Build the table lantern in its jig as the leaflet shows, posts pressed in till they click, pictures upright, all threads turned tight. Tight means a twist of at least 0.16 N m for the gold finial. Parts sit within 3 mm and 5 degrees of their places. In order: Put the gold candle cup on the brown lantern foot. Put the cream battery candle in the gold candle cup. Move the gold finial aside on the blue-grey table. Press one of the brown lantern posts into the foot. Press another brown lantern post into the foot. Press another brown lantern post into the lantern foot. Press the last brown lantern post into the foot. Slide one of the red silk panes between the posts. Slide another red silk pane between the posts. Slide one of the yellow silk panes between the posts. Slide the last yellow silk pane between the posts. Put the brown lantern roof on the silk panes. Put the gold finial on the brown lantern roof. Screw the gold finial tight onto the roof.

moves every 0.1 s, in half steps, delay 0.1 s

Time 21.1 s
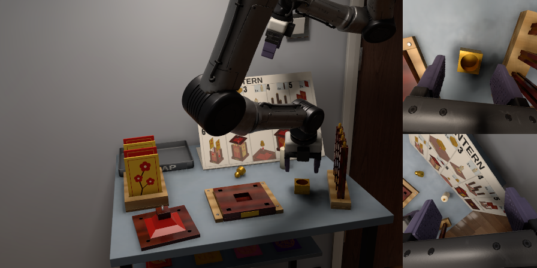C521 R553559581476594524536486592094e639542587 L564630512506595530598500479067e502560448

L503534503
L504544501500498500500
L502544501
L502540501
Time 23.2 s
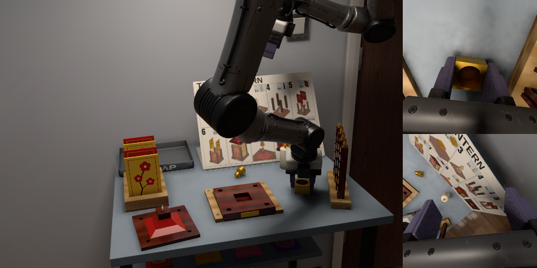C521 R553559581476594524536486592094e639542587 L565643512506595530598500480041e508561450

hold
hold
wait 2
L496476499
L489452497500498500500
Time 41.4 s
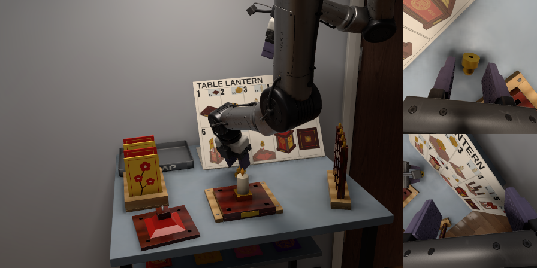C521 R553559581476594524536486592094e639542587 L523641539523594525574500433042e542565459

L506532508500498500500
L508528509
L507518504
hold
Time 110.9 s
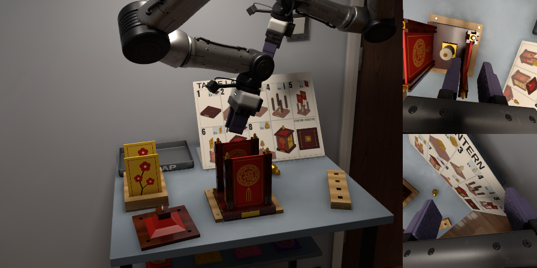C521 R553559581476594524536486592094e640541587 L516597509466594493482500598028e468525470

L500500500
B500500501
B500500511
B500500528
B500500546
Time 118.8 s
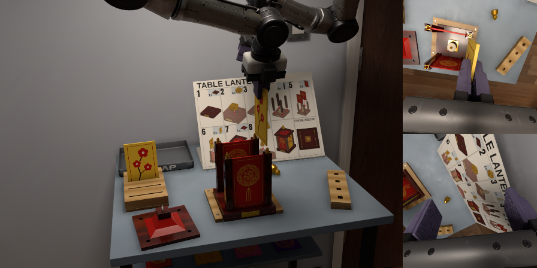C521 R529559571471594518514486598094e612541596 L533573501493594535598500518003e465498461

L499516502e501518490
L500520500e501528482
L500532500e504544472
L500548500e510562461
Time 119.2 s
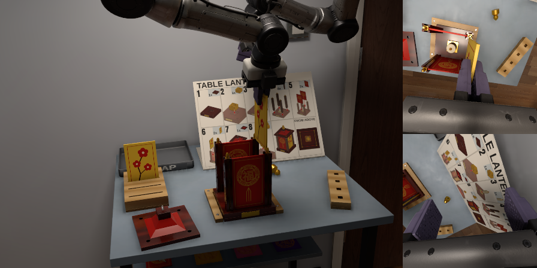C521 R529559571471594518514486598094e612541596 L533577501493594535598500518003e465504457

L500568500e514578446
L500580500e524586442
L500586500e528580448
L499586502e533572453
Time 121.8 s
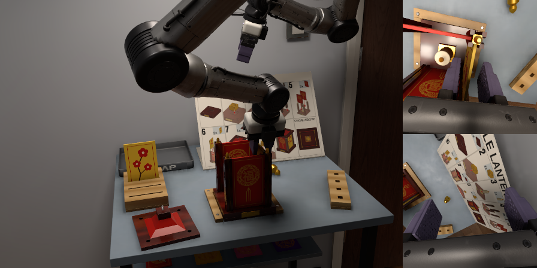C521 R529559571471594518514486598094e612541596 L533607501493593535598500518028e476532439

L466418510500482500500
L442430518500470500500
L420450524500458500500
L406472528500452500500
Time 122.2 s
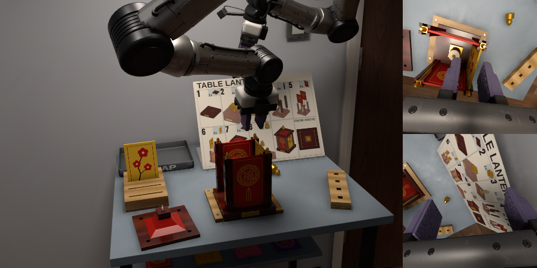C521 R529559571471594518514486598094e612541596 L526591503489593534595500530028e470523438

L398492528500448500500
L395502529500446500500
L395512531500444500500
L395518531500444500500
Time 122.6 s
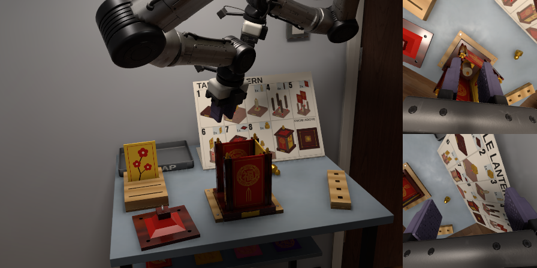C521 R529559571471594518514486598094e612541596 L503588510477594526575500566028e468520434

L395524529501446502500
L395526529501446502500
L397528530500446500500
L399528530500446500500
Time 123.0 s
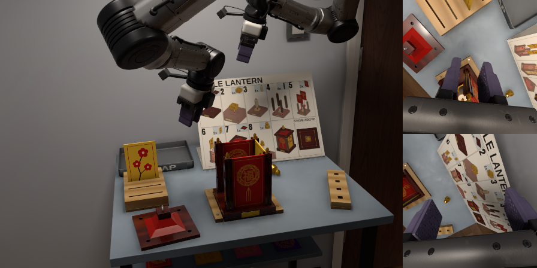C521 R529559570471594518514486598094e612542596 L480593516468593515543500590028e469522437

L402528527499448502500
L406528526501450502500
L411530525502452501500
L415530525500456500500
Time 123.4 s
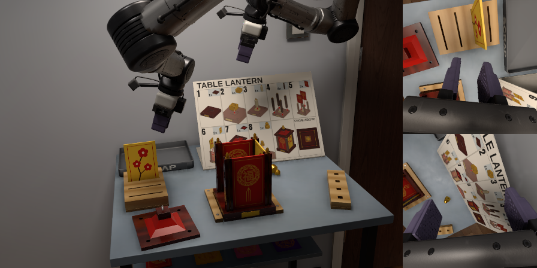C521 R529559571471594518514486598094e612542596 L460599522464593502506500600028e473525446

L429530520499464502500
L447528517499472502500
L472518508499484502500
hold
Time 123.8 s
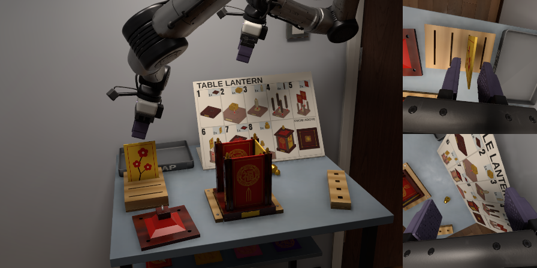C521 R529559571471594518514486598094e612542596 L446605525465593493481501598028e477527456

hold
hold
L501522502
L501546502
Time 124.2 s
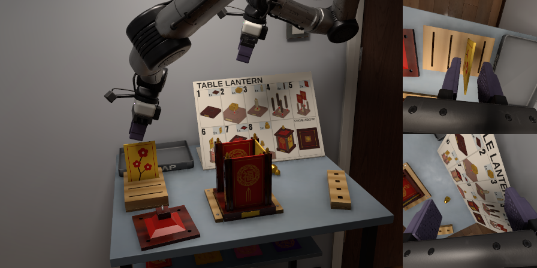C521 R529559571471594518514486598094e612541596 L446605525465593493481500598028e477527456

L503556503498500499500
L502548501
L500530500
hold
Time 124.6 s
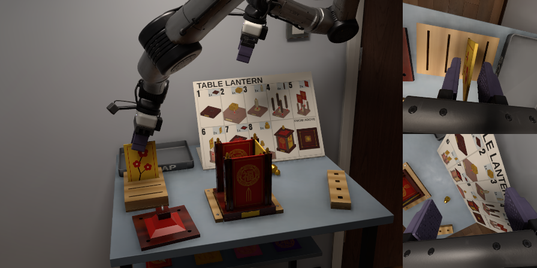C521 R529559571471594518514486598094e612541596 L446616526465593492481501598028e484531462

hold
L499498502500500500472
hold
hold
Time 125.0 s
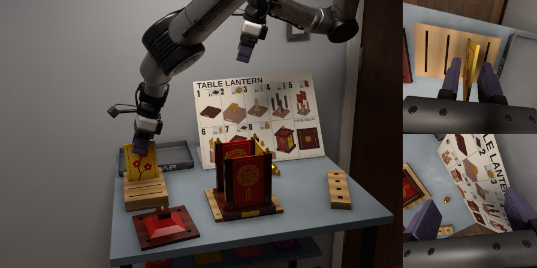C521 R529559571471594518514486598094e612541596 L446616526465593492481501598028e484531463

hold
hold
hold
hold
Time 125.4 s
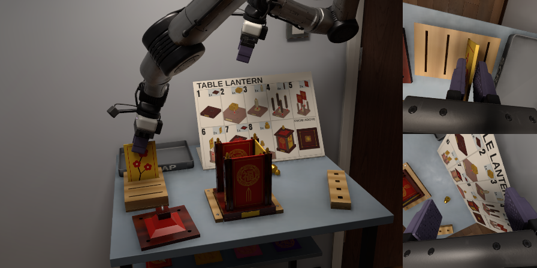C521 R529559571471594518514486598094e612541596 L446616526465593492481501598006e484531463

hold
hold
hold
L500474500
L504448499502502501500
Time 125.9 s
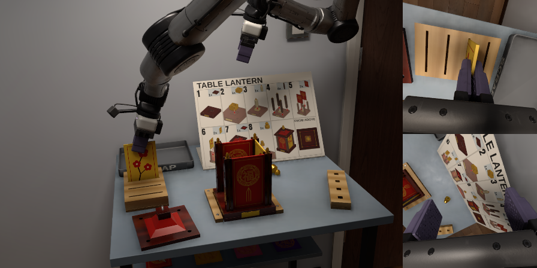C521 R529559571471594518514486598094e612541596 L446616526465593492481502598003e484531463

L515432492502514501500
L537432482501530498500
L557438469501544498500e453468421
L570444463500552500500e457466420
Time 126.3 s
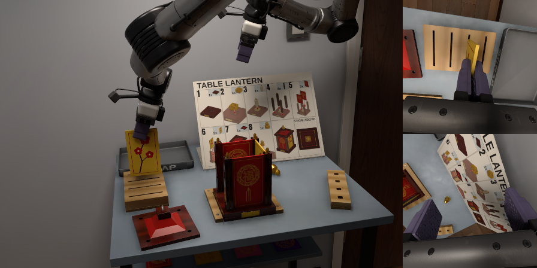C521 R529559571471594518514486598094e613541596 L452602523464593498495501600003e473525448

L577448460500558500500
L581450460498562499500
L581450460498562499500
L584450458501564498500
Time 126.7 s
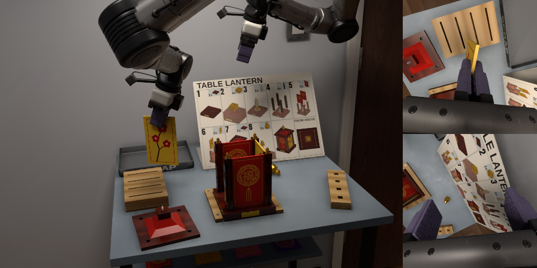C521 R529559571471594518514486598094e612541596 L466592516465593511531501595003e468520436

L586450457501564498500
L586452457500564500500
L585452459500564500500
L585454459501562498500
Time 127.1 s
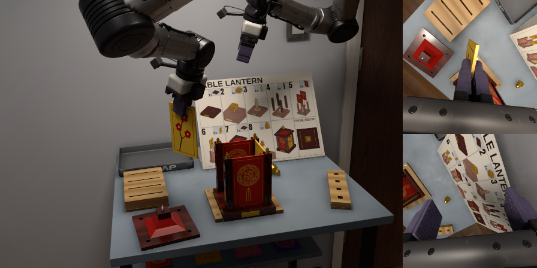C521 R529559570471594518514486598094e612541596 L483582508473593525570500572003e464513425

L581456460499562498500
L579462461498558499500
L567474466500550500500
L554486474501538498500
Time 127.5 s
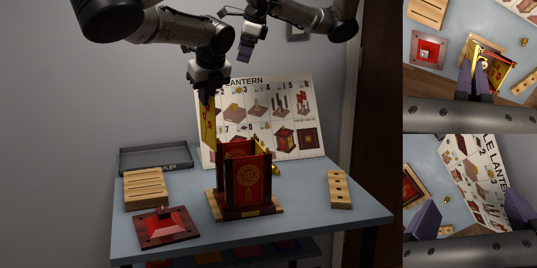C521 R529559571471594518514486598094e612541596 L500573499487593534593500536003e461506419

L529496486501522498500
L510498495
L501500498500502500500
L500500500
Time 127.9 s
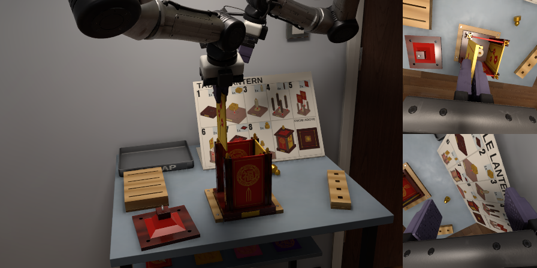C521 R529559571471594518514486598094e612541596 L507571495494593536598500518003e461504418

hold
L501506502
L501512504
L501516504
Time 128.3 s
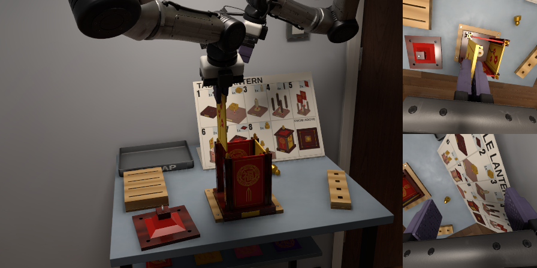C521 R529559571471594518514486598094e612541596 L507572496494593536598500518003e461504418

L499516502499500502500
L500518500
L500520500
L500534500
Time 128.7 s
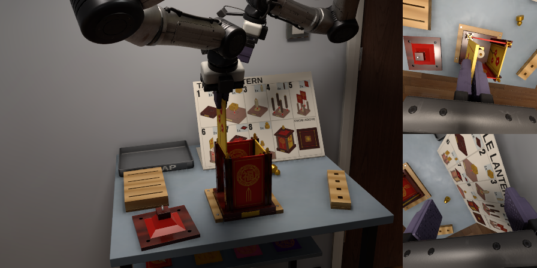C521 R529559571471594518514486598094e612541596 L508576496493593536598500518003e462507419

L498548499
L500566500
L500580500
L500586500
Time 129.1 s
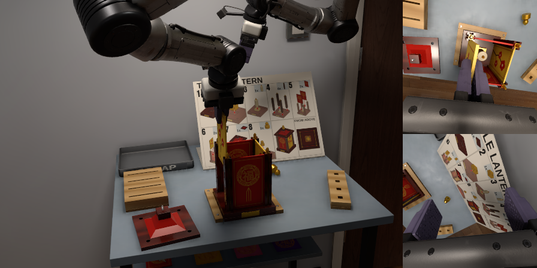C521 R529559571471594518514486598094e612541596 L507589496493593536598500518003e465514420

L500586500
L500578500
L500568500
L500552500
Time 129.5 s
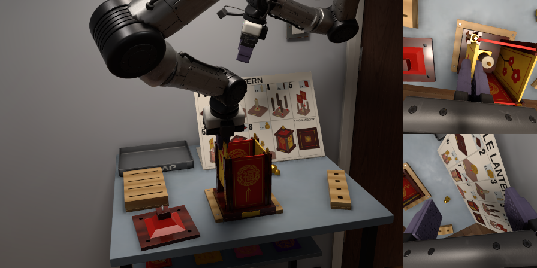C521 R529559571471594518514486598094e612541596 L507606496493593536598500518003e469523421

L500536500
L500526500
L500522500
L500514500
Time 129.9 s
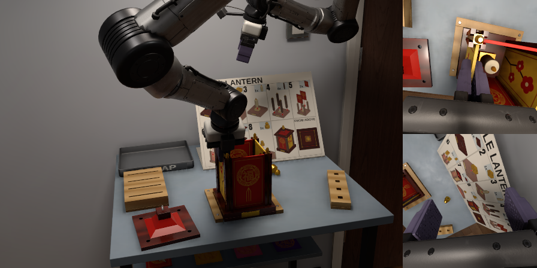C521 R529559571471594518514486598094e612541596 L507612496493593536598501518003e471526422

hold
hold
L501504498500500500525
hold
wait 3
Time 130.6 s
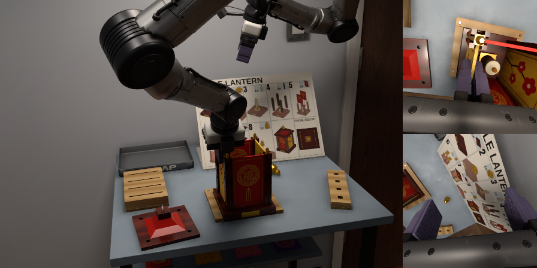C521 R529559571471594518514486598094e612541596 L507612496493593536598500518006e471526422

hold
hold
hold
hold
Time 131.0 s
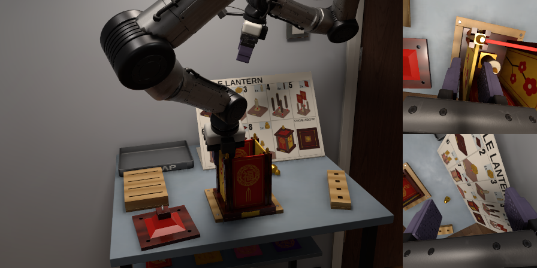C521 R529559571471594518514486598094e612541596 L507613496493593536598500518028e472526422

hold
L500476500
L498452499500500500503
L489434495
L474436488500498500509
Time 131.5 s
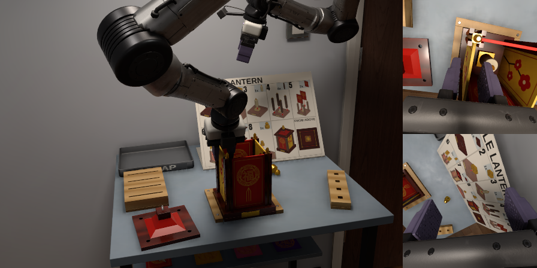C521 R529559571471594518514486598094e612541596 L507606496493593536598500518028e469522420

L451458475498496499500
L427490463496494499515
L415514456496492499500
L415528456498492499522
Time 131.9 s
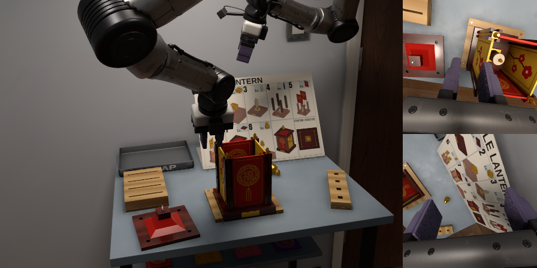C521 R529559571471594518514486598094e612541596 L498599491493594535598500520028e465514415

L419536457498492499500
L421542457498492499516
L426548461498494499500
L435556466498494499503
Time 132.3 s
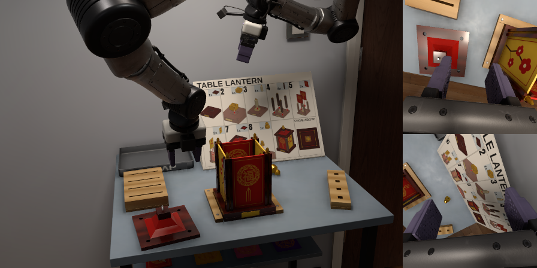C521 R529559571471594518514486598094e612541596 L479608481491594532596500527054e465510408

L448562472498494499500
L461566478498496499500
L477562487
L489552495
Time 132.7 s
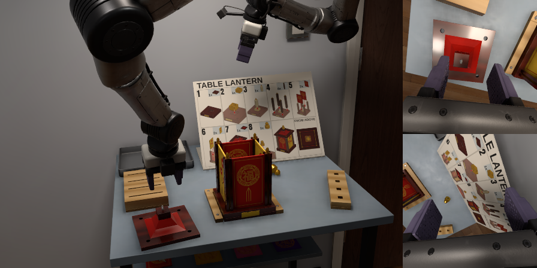C521 R529559570471594518514486598094e612541596 L469619476491595531596500530057e466513409

L497530497
hold
L498500499
hold
